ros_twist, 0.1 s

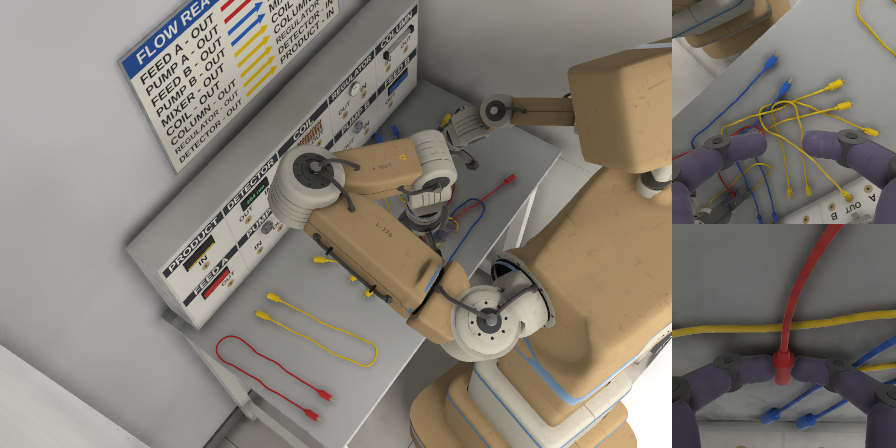R 546 -76 1, 44 10 -89, -22 97 0, 8, tips 0 -13 129, 0 11 130. L 275 169 231, 6 -2 -100, 34 94 0, 22, tips 0 20 130, 0 -19 130. Base. Camera -189 570 1390, 45 -23 -86, -57 -81 -9

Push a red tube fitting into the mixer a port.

right_twist: {linear: {x: -0.023, y: -0.001, z: 0.099}, angular: {x: 0.00, y: 0.00, z: 0.26}}
right_gripper: {position: 0.000}
right_thumb: {thumb_x: 0.000, thumb_y: 0.000, thumb_z: 0.000}
right_index: {index_x: 0.000, index_y: 0.000, index_z: 0.000}
left_twist: {linear: {x: 0.000, y: 0.000, z: 0.000}, angular: {x: 0.00, y: 0.00, z: 0.00}}
left_gripper: {position: 0.022}
left_thumb: {thumb_x: 0.000, thumb_y: 0.000, thumb_z: 0.000}
left_index: {index_x: 0.000, index_y: 0.000, index_z: 0.000}
cmd_vel: {linear: {x: 0.000, y: 0.000}, angular: {z: 0.00}}
